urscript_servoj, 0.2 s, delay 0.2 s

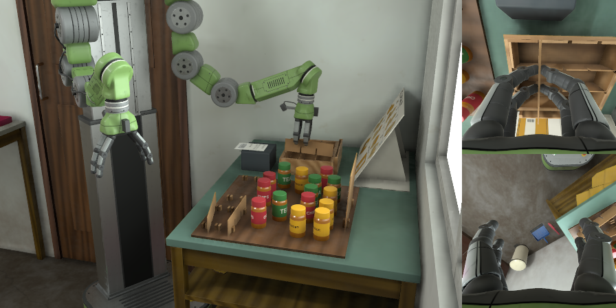R joints 9 -25 90 52 111 158 12, 462 -260 1021, 0 0 -100, 0 100 0, 126, tips 18 -74 147, 18 74 147, -18 74 147, -18 -74 147. L joints 43 1 41 69 117 151 20, 388 489 909, -6 -4 -100, -59 81 0, 0, tips 18 7 146, 18 -6 146, -18 -6 146, -18 7 146. Torso joints 774. Base. Camera 1670 -800 1502, -75 57 -33, 60 80 -2
servoj([0.1645, -0.4406, 1.5737, 0.9004, 1.9400, 2.7592, 0.2051]) # right
rq_move(0) # right
set_thumb([0.018, -0.074, 0.147]) # right
set_index([0.018, 0.074, 0.147]) # right
set_middle([-0.018, 0.074, 0.147]) # right
set_ring([-0.018, -0.074, 0.147]) # right
servoj([0.7560, 0.0115, 0.7126, 1.1979, 2.0379, 2.6395, 0.3503]) # left
rq_move(255) # left
set_thumb([0.018, 0.007, 0.146]) # left
set_index([0.018, -0.006, 0.146]) # left
set_middle([-0.018, -0.006, 0.146]) # left
set_ring([-0.018, 0.007, 0.146]) # left
set_torso([0.774])
set_base([0.000, 0.000, 0.0000])

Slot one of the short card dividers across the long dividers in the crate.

servoj([0.7607, 0.0100, 0.5939, 1.3073, 2.1677, 2.4908, 0.4686]) # left
set_thumb([0.018, -0.015, 0.133]) # left
set_index([0.018, 0.024, 0.127]) # left
set_middle([-0.018, 0.024, 0.127]) # left
set_ring([-0.018, -0.024, 0.126]) # left
set_base([0.000, 0.000, 0.0001])
